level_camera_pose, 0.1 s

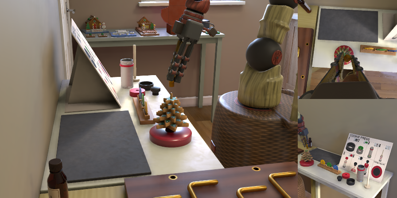R 79 297 1065, -31 95 -8, -28 -1 96, 24. Camera 512, 0 34 94, 100 0 0
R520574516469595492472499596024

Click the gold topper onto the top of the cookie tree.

R519575510469595491471500596001
